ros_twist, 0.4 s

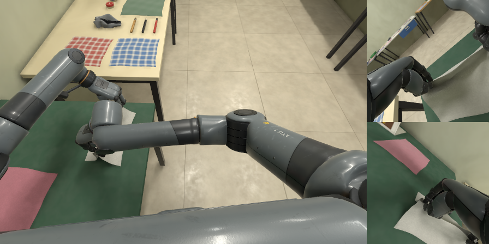R 394 270 83, 0 -1 -100, 19 98 -1, 0, tips 18 44 121, 24 57 125, 6 52 123, -14 42 56. L 569 225 86, 1 0 -100, 19 98 0, 0, tips 17 -43 122, 24 -56 124, 6 -53 124, -14 -43 57. Base. Head -6 58. Camera 118 -7 659, 52 -5 -85, -10 -100 0

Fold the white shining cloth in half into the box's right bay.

right_twist: {linear: {x: 0.001, y: 0.002, z: 0.111}, angular: {x: 0.00, y: 0.00, z: 0.00}}
right_gripper: {position: 0.000}
right_thumb: {thumb_x: 0.000, thumb_y: 0.000, thumb_z: 0.000}
right_index: {index_x: 0.000, index_y: 0.000, index_z: 0.000}
right_middle: {middle_x: 0.000, middle_y: 0.000, middle_z: 0.000}
right_ring: {ring_x: 0.000, ring_y: 0.000, ring_z: 0.000}
left_twist: {linear: {x: -0.002, y: 0.000, z: 0.111}, angular: {x: 0.00, y: 0.00, z: 0.00}}
left_gripper: {position: 0.000}
left_thumb: {thumb_x: 0.000, thumb_y: 0.000, thumb_z: 0.000}
left_index: {index_x: 0.000, index_y: 0.000, index_z: 0.000}
left_middle: {middle_x: 0.000, middle_y: 0.000, middle_z: 0.000}
left_ring: {ring_x: 0.000, ring_y: 0.000, ring_z: 0.000}
cmd_vel: {linear: {x: 0.000, y: 0.000}, angular: {z: 0.000}}
head: {pan: 0.00, tilt: 0.00}
